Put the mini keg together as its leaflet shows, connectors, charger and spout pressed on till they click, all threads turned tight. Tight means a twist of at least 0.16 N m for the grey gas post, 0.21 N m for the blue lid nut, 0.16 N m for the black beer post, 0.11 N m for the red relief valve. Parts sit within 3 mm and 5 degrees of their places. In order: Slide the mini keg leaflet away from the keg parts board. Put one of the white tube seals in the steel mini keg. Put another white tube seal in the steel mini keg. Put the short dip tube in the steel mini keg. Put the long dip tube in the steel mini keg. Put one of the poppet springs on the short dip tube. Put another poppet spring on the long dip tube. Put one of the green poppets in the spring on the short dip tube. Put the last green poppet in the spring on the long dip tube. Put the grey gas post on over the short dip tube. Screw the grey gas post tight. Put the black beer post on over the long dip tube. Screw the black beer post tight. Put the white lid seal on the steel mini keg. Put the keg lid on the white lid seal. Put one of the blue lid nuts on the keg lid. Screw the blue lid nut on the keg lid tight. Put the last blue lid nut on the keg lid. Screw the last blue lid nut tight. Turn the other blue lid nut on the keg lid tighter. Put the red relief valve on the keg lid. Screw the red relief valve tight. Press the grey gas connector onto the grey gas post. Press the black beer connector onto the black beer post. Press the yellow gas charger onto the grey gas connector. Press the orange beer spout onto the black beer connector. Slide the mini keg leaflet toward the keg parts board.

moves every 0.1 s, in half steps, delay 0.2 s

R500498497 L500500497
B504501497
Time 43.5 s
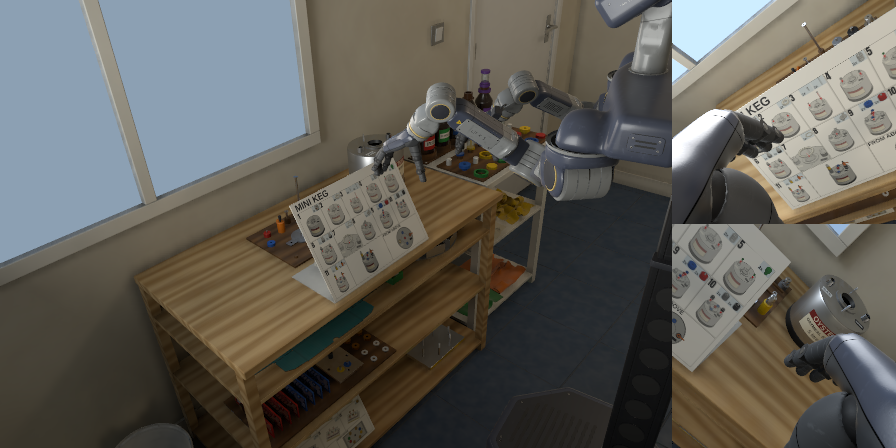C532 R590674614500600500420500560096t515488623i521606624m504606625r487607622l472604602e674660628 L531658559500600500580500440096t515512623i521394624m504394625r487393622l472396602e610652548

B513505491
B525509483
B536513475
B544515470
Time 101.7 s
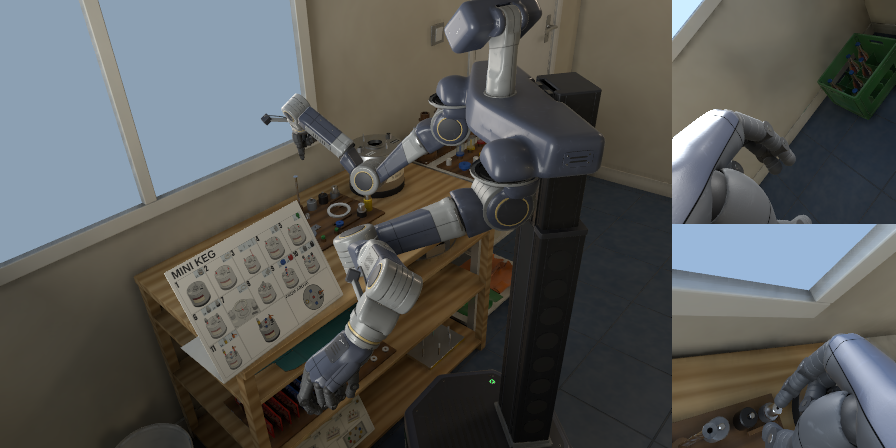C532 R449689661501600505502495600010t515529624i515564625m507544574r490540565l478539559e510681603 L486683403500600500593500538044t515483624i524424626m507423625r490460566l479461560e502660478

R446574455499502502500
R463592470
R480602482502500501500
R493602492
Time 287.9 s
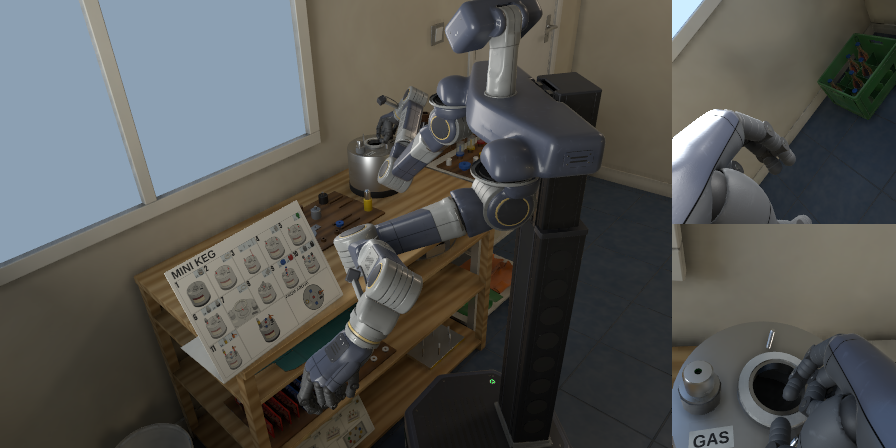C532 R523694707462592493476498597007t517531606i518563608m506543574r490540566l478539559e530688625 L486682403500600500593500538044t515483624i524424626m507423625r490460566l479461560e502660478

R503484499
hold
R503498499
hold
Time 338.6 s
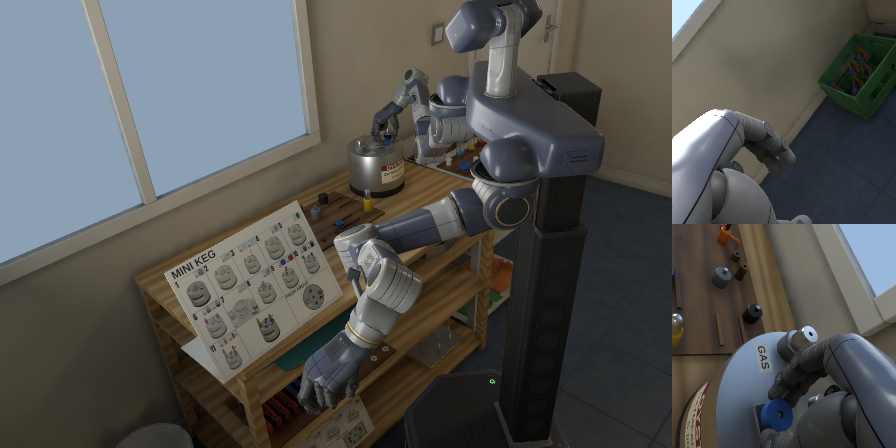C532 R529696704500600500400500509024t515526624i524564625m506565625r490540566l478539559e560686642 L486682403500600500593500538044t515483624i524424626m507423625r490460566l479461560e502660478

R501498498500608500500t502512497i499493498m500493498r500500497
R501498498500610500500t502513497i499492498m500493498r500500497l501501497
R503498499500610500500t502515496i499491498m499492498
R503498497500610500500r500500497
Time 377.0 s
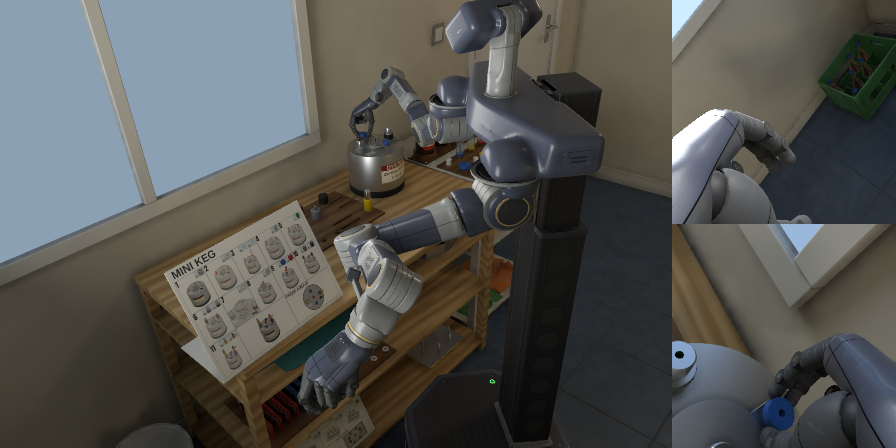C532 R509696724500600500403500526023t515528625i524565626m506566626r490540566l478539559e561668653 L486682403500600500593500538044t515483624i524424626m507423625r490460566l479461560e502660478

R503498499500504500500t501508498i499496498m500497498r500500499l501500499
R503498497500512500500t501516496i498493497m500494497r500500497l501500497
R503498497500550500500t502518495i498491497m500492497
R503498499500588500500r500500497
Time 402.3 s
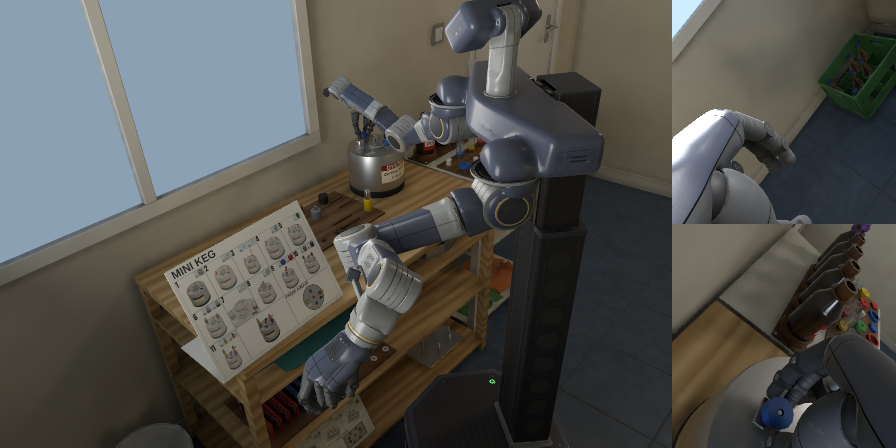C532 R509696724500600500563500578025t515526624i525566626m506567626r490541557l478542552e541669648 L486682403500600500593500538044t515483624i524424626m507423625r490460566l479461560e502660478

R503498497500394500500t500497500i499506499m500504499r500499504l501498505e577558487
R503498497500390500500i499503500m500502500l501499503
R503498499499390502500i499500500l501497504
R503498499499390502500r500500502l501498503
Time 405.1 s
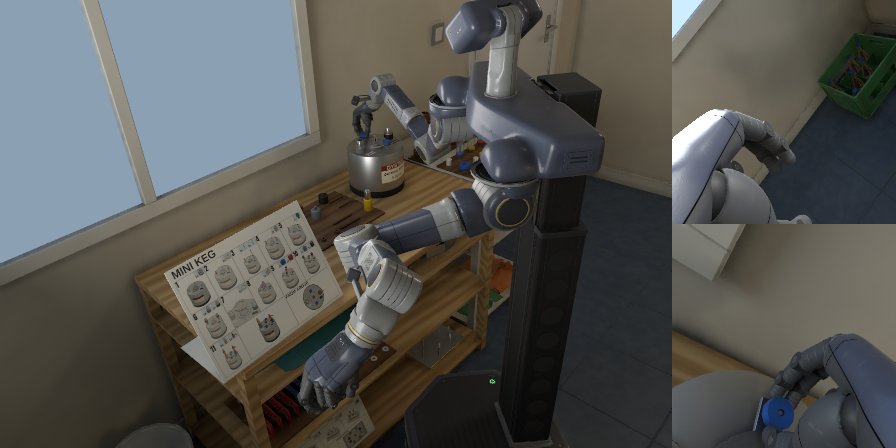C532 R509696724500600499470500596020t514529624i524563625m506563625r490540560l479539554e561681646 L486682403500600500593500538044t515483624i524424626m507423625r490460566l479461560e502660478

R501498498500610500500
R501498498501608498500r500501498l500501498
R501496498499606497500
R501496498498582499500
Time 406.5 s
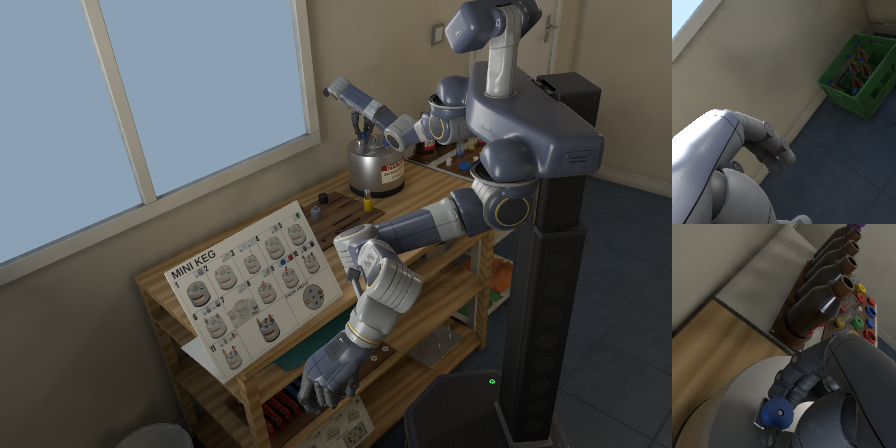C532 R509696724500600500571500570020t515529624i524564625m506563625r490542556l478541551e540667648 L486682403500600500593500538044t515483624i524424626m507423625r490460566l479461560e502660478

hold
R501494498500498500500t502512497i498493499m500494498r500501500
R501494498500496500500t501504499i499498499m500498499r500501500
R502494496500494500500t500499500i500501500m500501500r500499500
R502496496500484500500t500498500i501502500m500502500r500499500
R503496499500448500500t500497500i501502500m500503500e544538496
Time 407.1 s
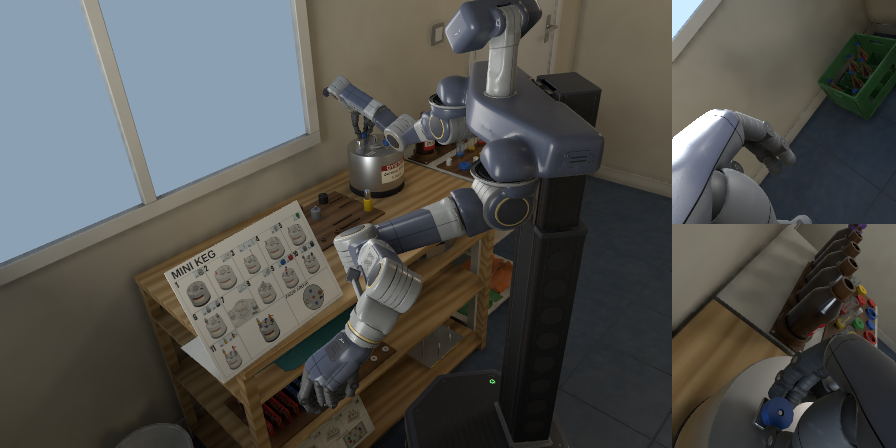C532 R509696724500600500570500572021t515528624i524565625m506564626r490543556l478541551e540668648 L486682403500600500593500537044t515483624i524424626m507423625r490460566l479461560e502660478

R503500499499412502500t500496500i500503500m500503500
R503500497499394502500t500496500i500504500m500505499r500500503l500499501
R503500497500390500500i499503500r500499503l500498505e569542488
R503498497502390501500m500502500r500499507
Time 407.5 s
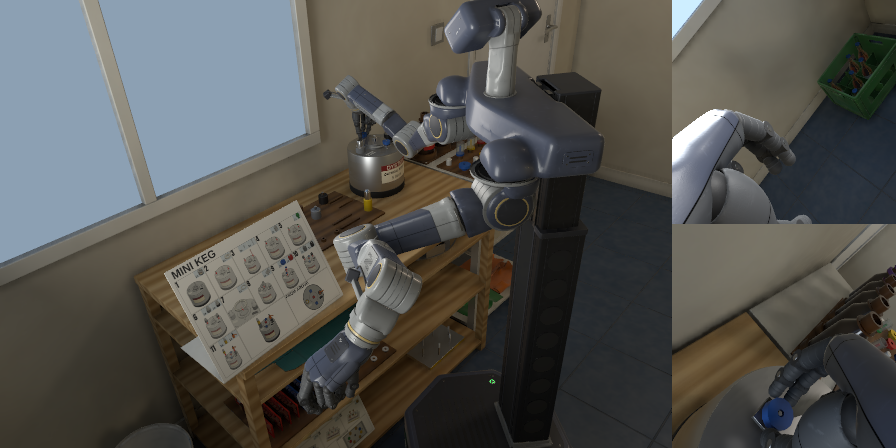C532 R508696724500600499519501598030t514524624i524569625m506569626r490542557l478541551e552678646 L486682403500600500593500538044t515483624i524424626m507423625r490460566l479460560e502660478

R503498497499390502500
R504500500499390502500l501500504
R504500500499392502500r500500502l501500504
R503498499499394502500r500500502l501499502
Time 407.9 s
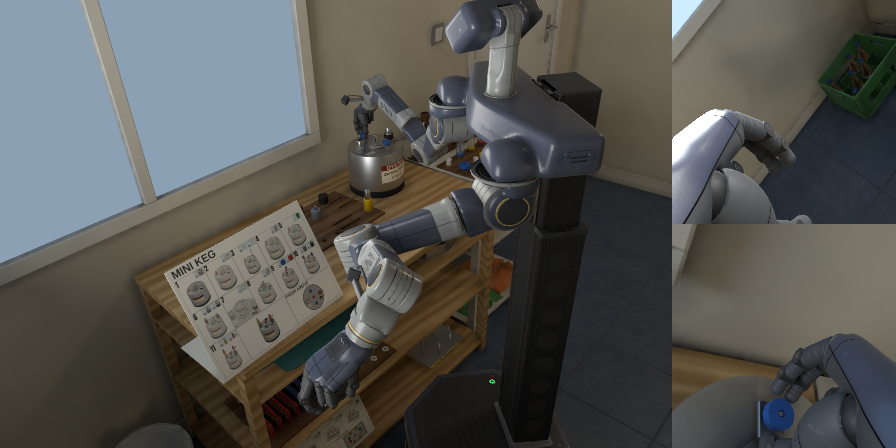C532 R508696724501600500440501580033t514523624i524570625m506571626r490541563l478539556e563680647 L486682403500600500593500538044t515483624i524424626m507423625r490460566l479461560e502660478

R503498499499400502500r500500502l500500501
R501496498500434504500l500500501
R502496496500474504500
hold
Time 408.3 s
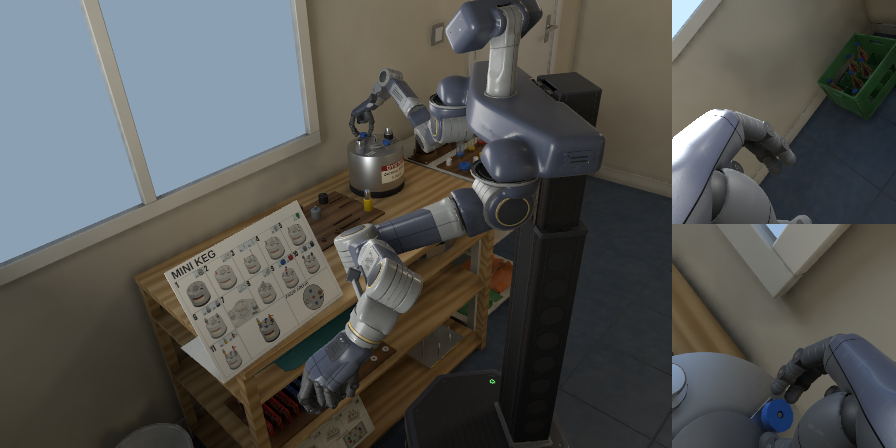C532 R509696725500600500404500528033t514523624i524570625m506571626r490541565l479539559e562668654 L486682403500600500593500538044t515483624i524424626m507423625r490460566l479461560e502660478

hold
hold
hold
R503500499
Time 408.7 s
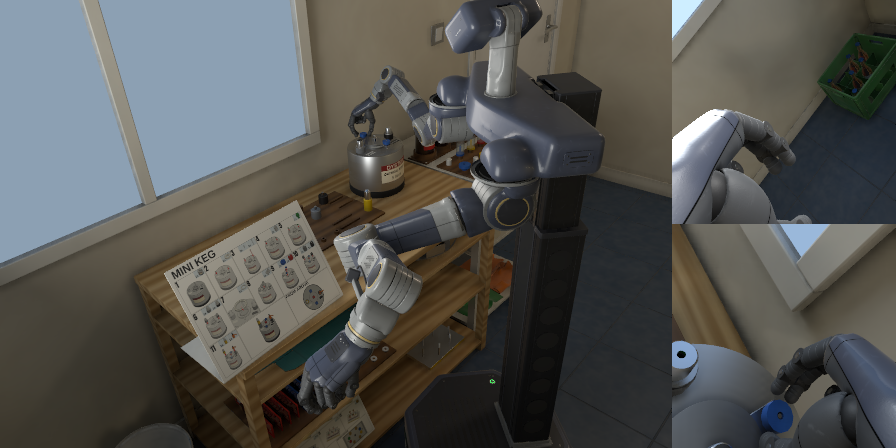C532 R509696724499600500403499522033t514523624i524570625m506571626r490541566l479539560e562667654 L486682403500600500593500538044t515483624i524424626m507423625r490460566l479461560e502660478

R503500499501500498500
R503500499
R503498499500500500500
hold
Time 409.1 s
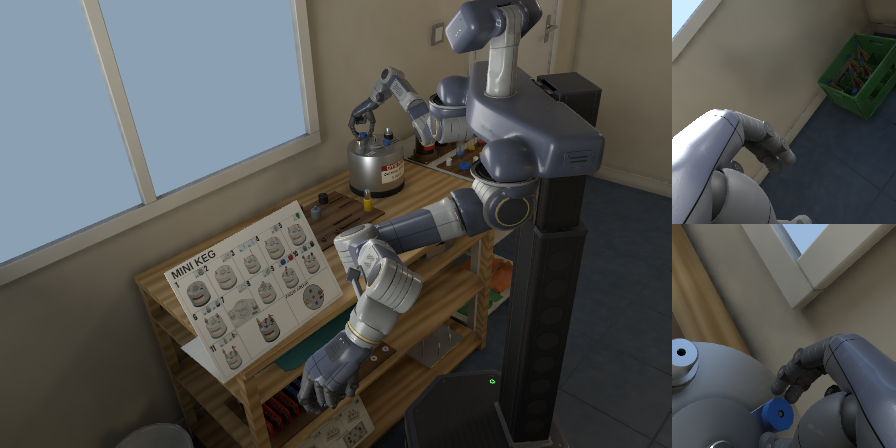C532 R509696724500600500403500522033t514523624i524570625m506571626r490541566l479539560e562667654 L486682403500600500593500538044t515483624i524424626m507423625r490460566l479461560e502660478

hold
R501498498500502500500t501504500i500495500m500494500
R501498498500504500500
R502498496500504500500t500504500i500495500m500494499
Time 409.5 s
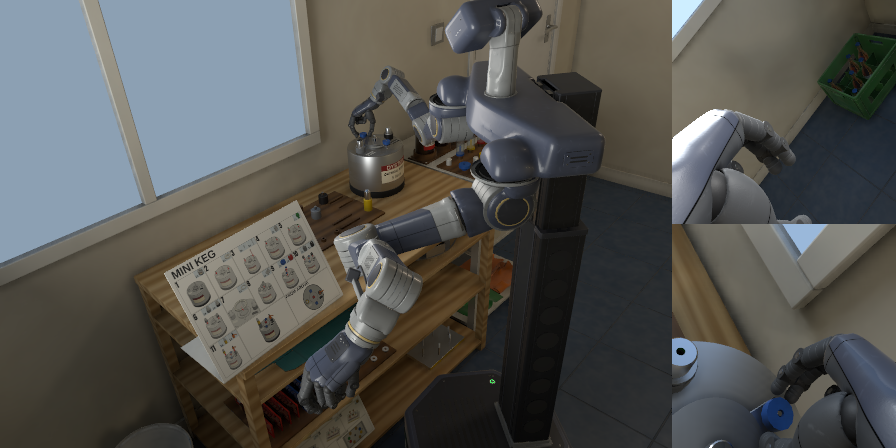C532 R509696725500600500403500523031t515524624i524569625m506570626r490541566l479539560e562667654 L486682403500600500593500538044t515483624i524424626m507423625r490460566l479461560e502660478

R503498497500504500500t500504500i500495500m500494499
R503498499500504500500t500498500i500495500m500495500
R503498499500504500500t500498500i500495500m500501500
R503498499500506500500t501505499i500499499m500499499
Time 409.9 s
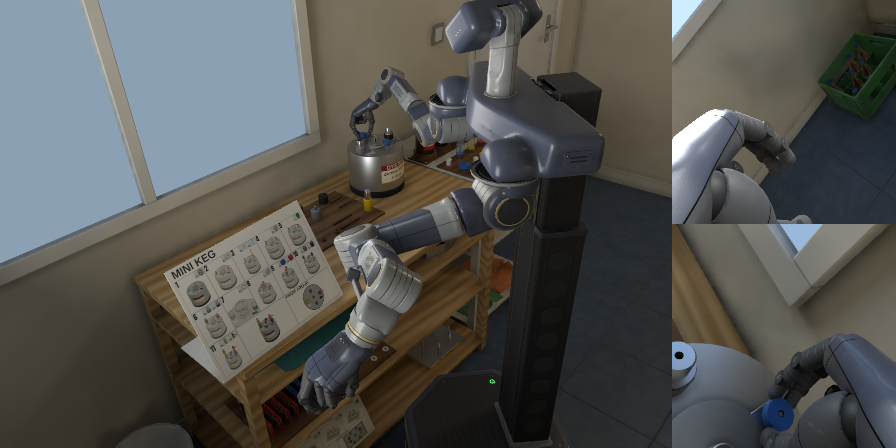C532 R509696724500600500403500526022t515526624i524563626m506564626r490541566l479539560e562668654 L486682403500600500593500538044t515483624i524424626m507423625r490460566l479461560e502660478

R505498498500512500500t501512497i499496498m500496497r500500498l500500498
R505498498500546500500t501514497i499495498m500494498r500500497l501500497e515538481
R503498499500584500500t501511498
R503498499500602500500t501511498i499494498m499493498r500500497l501501497
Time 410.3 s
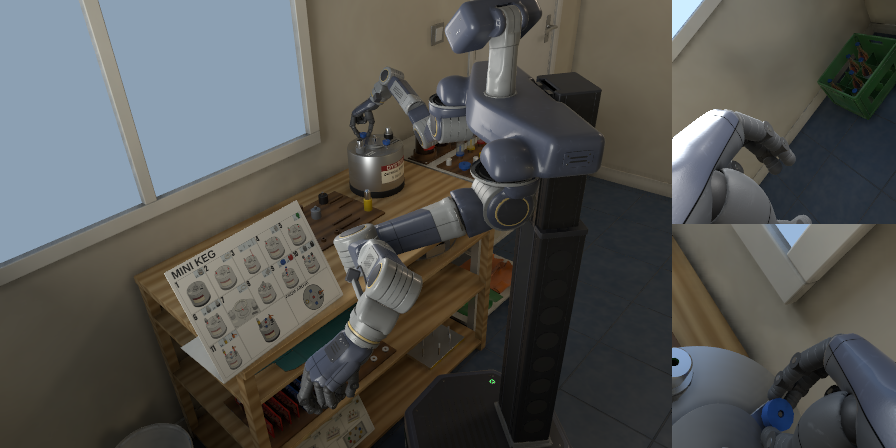C532 R509696725500600499413500550020t515528624i524563625m507564625r490541563l479539558e564672652 L486682403500600500593500538044t515483624i524424626m507423625r490460566l479461560e502660478

R501498498500608500500t501512497i498492498m499492497r500500497
R501498498500610500500t501514496i498492497m499491496l500500498
R503498499500610500500r500500497l500500498
R503498499500610500500l500500498e447480506
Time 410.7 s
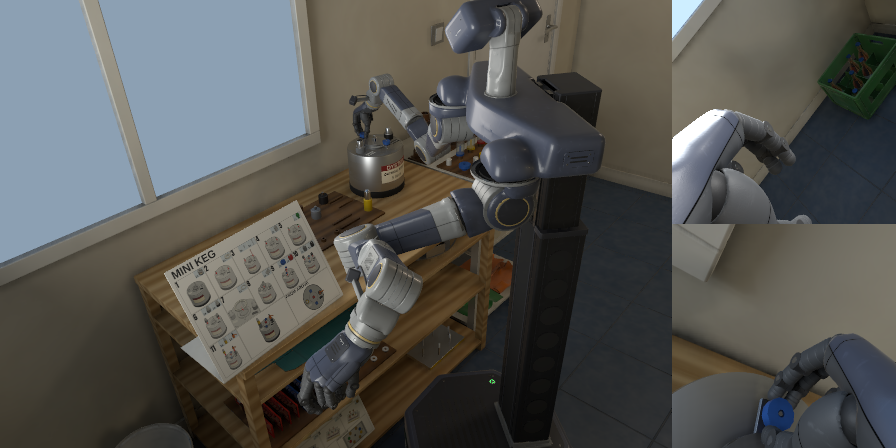C532 R509696725499600499476500597019t515529624i523562625m506564625r490541560l479540555e561681646 L486682403500600500593500538044t515483624i524424626m507423625r490460566l479461560e502660478

R503498497501610498500t501515496i499492498m500492497r500501497l500501498
R503498497501608498500
R503496497500602500500
R502496496500570500500r499501498l500501499
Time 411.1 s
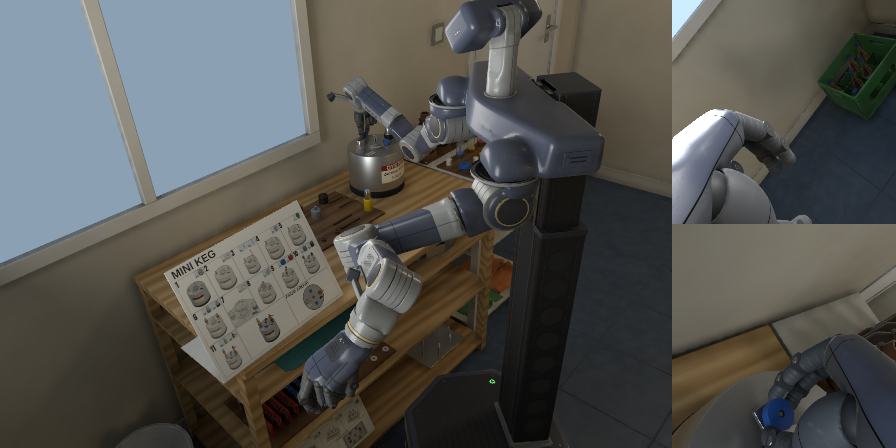C532 R509696725500600500546500589019t515529624i524562625m506564625r490541558l479540553e547674647 L486682403500600500593500538044t515483624i524424626m507423625r490460566l479461560e502660478

hold
R503496497500504500500
R503496497500500500500
hold
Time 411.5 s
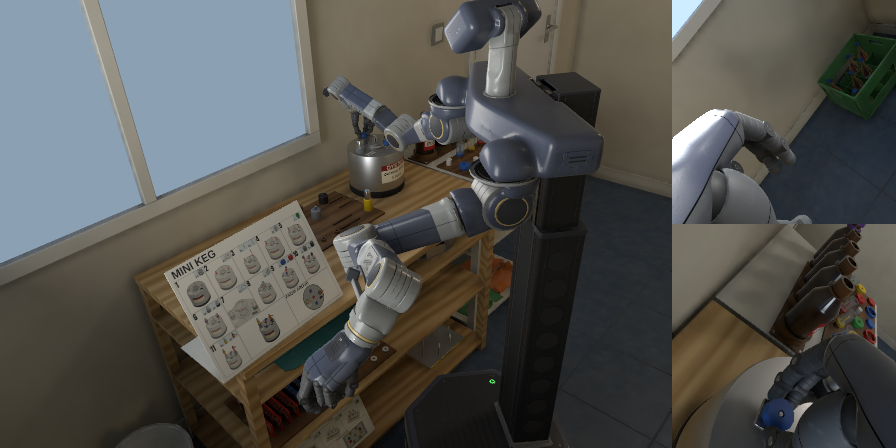C532 R509696725500600500571500570019t514529624i524562625m506564625r490542556l478541552e540667648 L486682403500600500593500537044t515483624i524424626m507423625r490460566l479460560e502660478

Rt502513497i499493498m500493498r500501500l500500499
R502498496500498500500t501505499i499497499m500497499l500500499
R502498496500496500500t500499500i500501500m500501500r500499500l500500501
R503498497500494500500t500498500i500502500m500502500r500499500l500500501
R503498497500490500500t500497500i500503500m500503500
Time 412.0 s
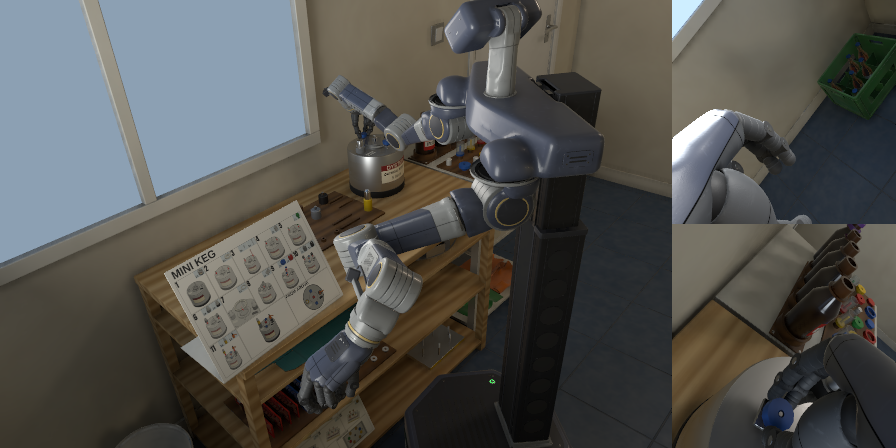C532 R509696725500600500570500571021t515528624i524563625m506564625r490543556l478541551e540667648 L486682403500600500593500538044t515483624i524424626m507423625r490460566l479461560e502660478

R503498499500458500500t500496500i500503500m500504500e538532498
R503498499499416502500t500495500i500506500m500504500r500500503l501499502
R503498497499394502500t500497500r500499504l501499503
R503498497502390501500t500499500r500499507l501497504
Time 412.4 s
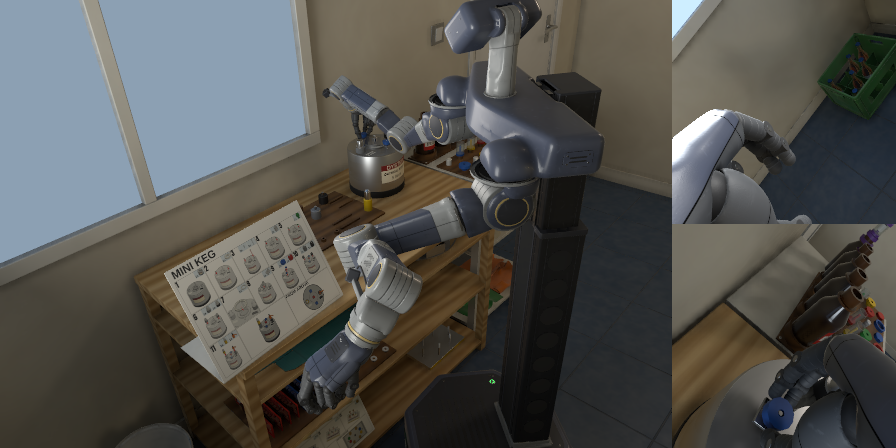C532 R509696725500600499543501591030t515524624i524567625m506569625r490542557l478541552e548674648 L486683403500600500593500537044t515483624i524424626m507423625r490460566l479460560e502660478

R501498498502390501500m500501500l501498503e562526493
R501498498499390502500r500500504l501499503
R503498499499390502500
R502496501501390503500r500500502l500500502
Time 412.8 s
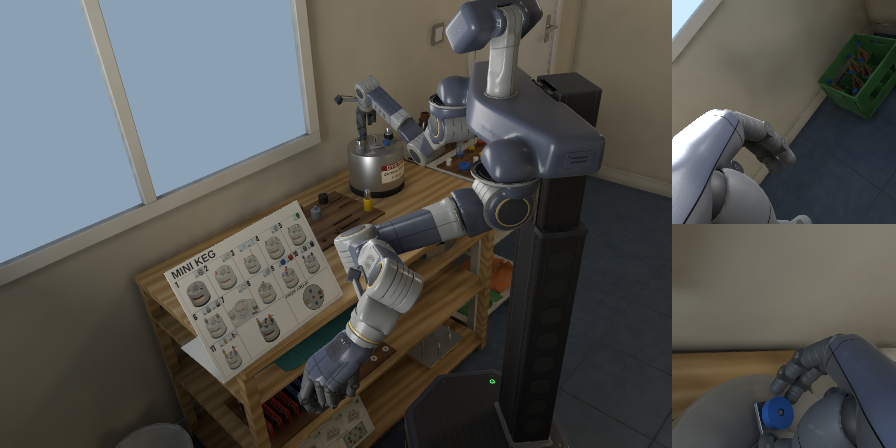C532 R509697724501600499462501592033t515523624i524571625m506571625r490540564l479538557e562681646 L486682403500600500593500538044t515483624i524424626m507423625r490460566l479461560e502660478

R502496501501392503500
R503496499501396503500l500500501
R501496498500426504500l500501501
R501496498500466504500
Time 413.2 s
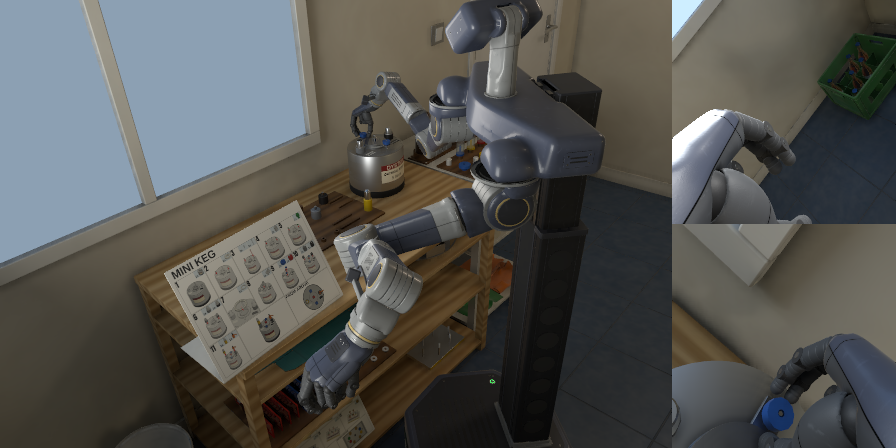C532 R509697725501600500411501545033t515523624i524571625m506571625r490540565l478538559e564671652 L486682403500600500593500538044t515483624i524424626m507423625r490460566l479461560e502660478

R502496496
R502496496500500500500
Rt500501500i500499500m500499500l501500500
R503498499500502500500t500505500i500495500m500495500
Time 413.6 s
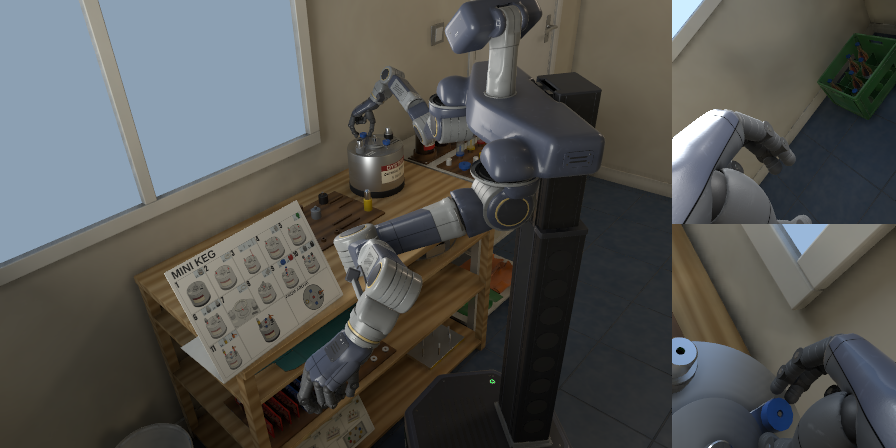C532 R509696724499600500402499522033t515523624i524571625m506571625r490540566l478539559e562667654 L486683403500600500593500537044t515483624i524424626m507423625r490460566l479461560e502660478

R503498499500504500500
R503498499500504500500t500505500i500494500m500495500
R503498499500504500500t500504500i500494500m500495500
R501498498500506500500t500499500i500494500m500495500
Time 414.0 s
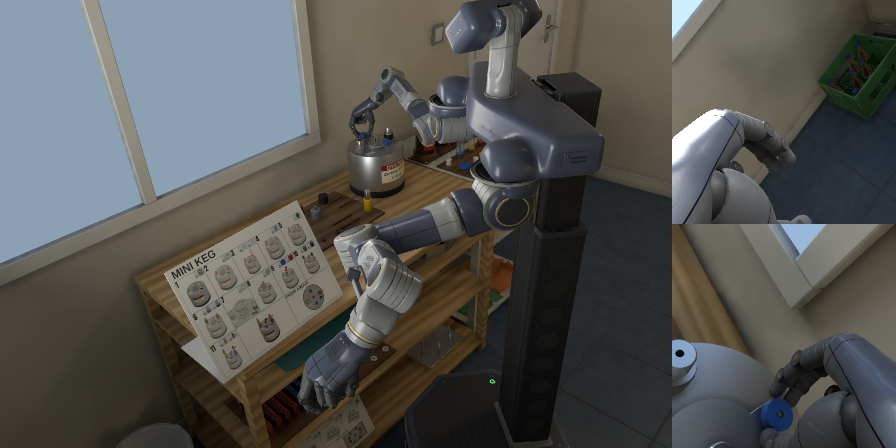C532 R509696725500600500403500524023t515527624i524565626m506565626r490540566l479539559e563667654 L486682403500600500593500538044t515483624i524424626m507423625r490460566l479461560e502660478

R502498496500506500500i499499500m500494500
R503500497500504500500t501507499i499497499m500498499
R503500497500504500500t502515497i499495498m500496498r500500498l500500498
R505500498500532500500t502520494i499491497m500494496r500500497
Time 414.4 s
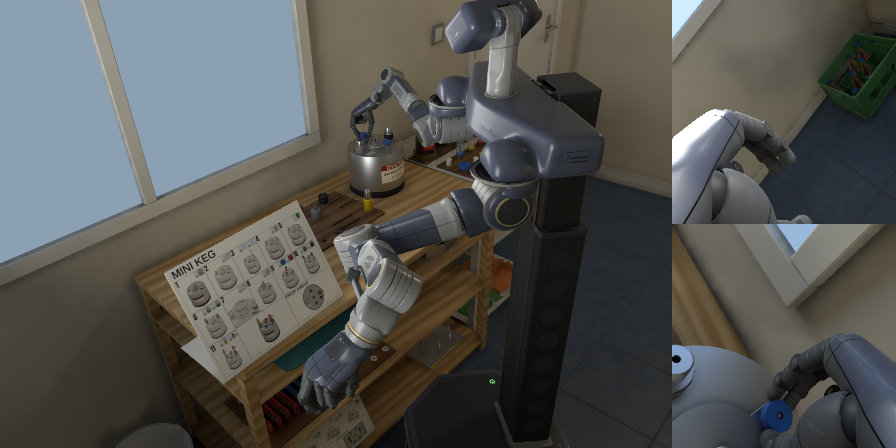C532 R508696725500600500404500527022t515526625i524563626m506562626r490540566l479539559e563669653 L486682403500600500593500538044t515483624i524424626m507423625r490460566l479461560e502660478

R503500497500574500500t502513496i499494498m500495497l501500497
R501498498500602500500t502513497i498493498r500500497e509556467
R501498498500608500500t502513496i498491497m500493497r500500497l501501498
R501498498500610500500t503515496i498490497m500492497l500500498
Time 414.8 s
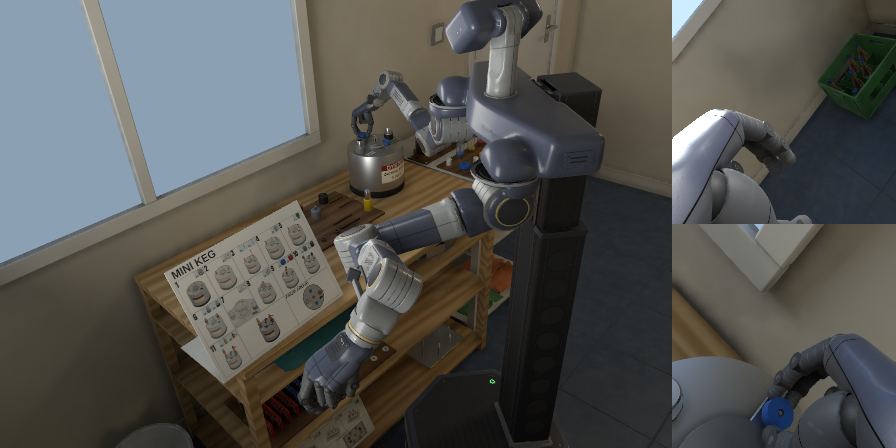C532 R509696724500600500435500576020t514529624i524564626m506564625r490540562l479539556e565678648 L486682403500600500593500538044t515483624i524424626m507423625r490460566l479461560e502660478

R501498498500610500500t503516495r500500497l500500498
R501498498500610500500m499492497l500500498
R501498498498610499500r500501497l500501498e437466513
R501498498498608499500
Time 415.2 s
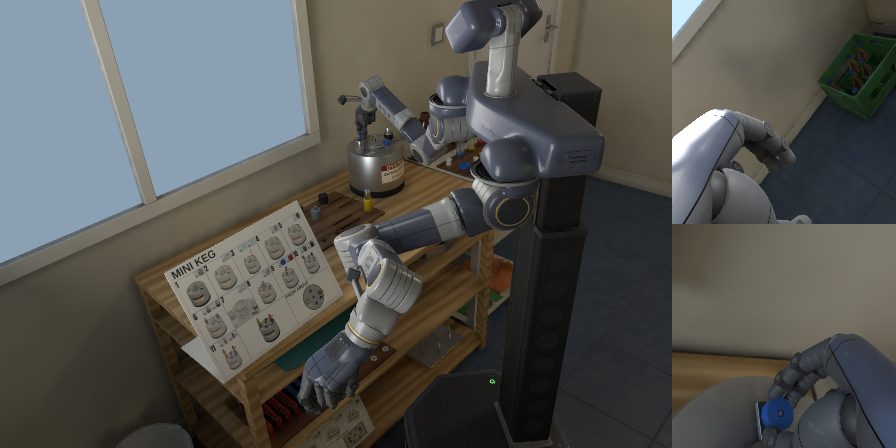C532 R509696725499600500501500600020t514529624i524563626m507563625r490540559l479540554e557680646 L486683403500600500593500538044t515483624i524424626m507423625r490460566l479461560e502660478

R501498498499606497500
R502496496501582498500r500501498l500501498
R502496496501540498500
hold
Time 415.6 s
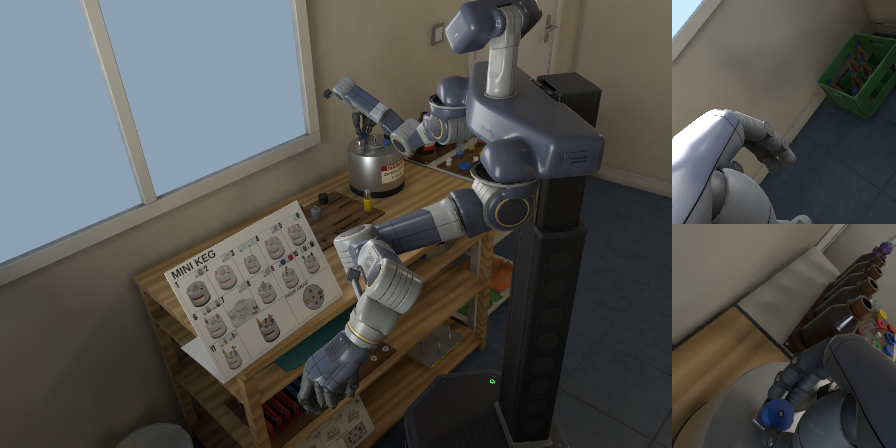C532 R509696725500600501570499571019t514529624i524563625m506563625r490542557l478541551e542668649 L486683403500600500593500537044t515483624i524424626m507423625r490460566l479460560e502660478

Rt504517495r499502499
hold
hold
R502496496
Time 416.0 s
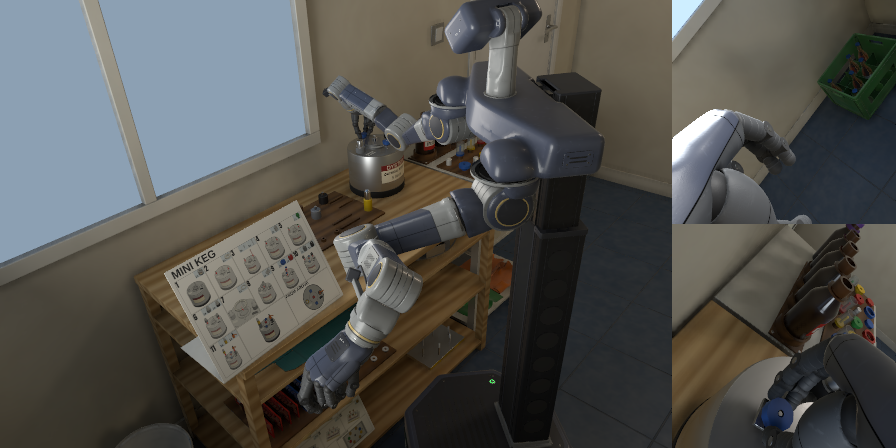C532 R509696725500600500571500570019t514529624i524563626m506563625r489543555l478542551e540667649 L486682403500600500593500538044t515483624i524424626m507423625r490460566l479461560e502660478

R500494496
hold
R500494496499500502500
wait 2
R502496496500498500500t501508498i499495498m500496498
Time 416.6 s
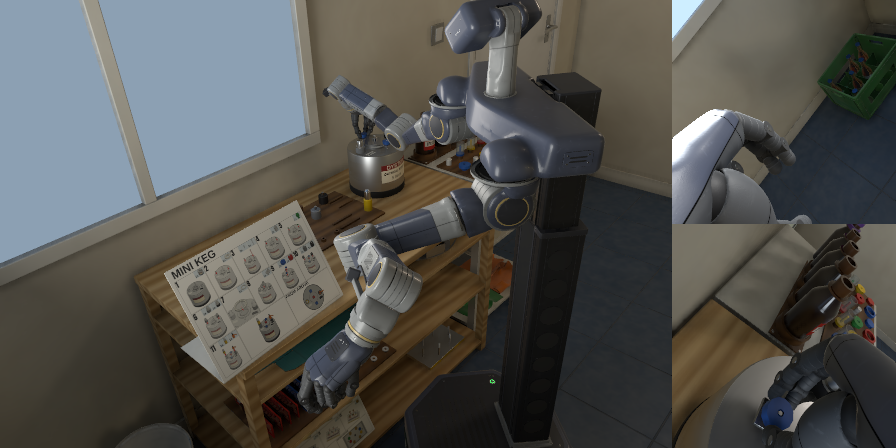C532 R509696725500600500571500570019t515529624i524564626m506563625r489543555l478542551e540667649 L486682403500600500593500537044t515483624i524424626m507423625r490460566l479461560e502660478

R502496496500496500500t499500500i500499500m500499500
R502494496500494500500t500498500i500501500m500501500
R502496496500484500500t500497500i500502500m500502500
R501498498500448500500t500496500i500503500m500503500
